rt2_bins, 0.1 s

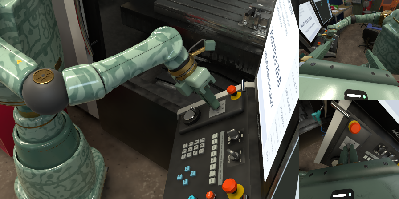R 662 -237 1039, 61 -7 -79, 50 -75 45, 8. L 427 123 1323, -12 -93 -35, -95 21 -24, 110. Camera 569 -847 1597, -9 74 -67, 100 9 -3

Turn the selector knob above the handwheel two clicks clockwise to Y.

0 128 128 128 153 127 95 255 128 128 128 128 128 128 0
